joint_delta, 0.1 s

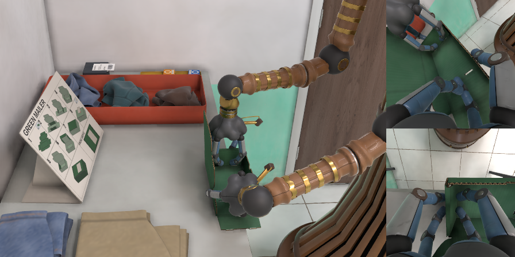R joints -7 3 -13 88 1 -91 -27, 536 -84 27, 0 1 -100, 69 73 0, 37, tips 0 -27 176, 31 1 176, 2 30 176, -26 -1 175. L joints -13 4 29 73 52 -93 -19, 536 116 43, 4 -83 -56, -100 -4 -1, 138, tips 0 79 183, -28 -1 148, -3 -79 186, -23 0 178. Torso joints 588. Base. Camera 780 1220 976, -8 -84 -53, -100 8 2

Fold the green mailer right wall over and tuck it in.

R502500501496497502498484t500502498i491499496m498490496r505500497 L503504503482504499489485t500498500i499499499m499505500r483502505 B500500500
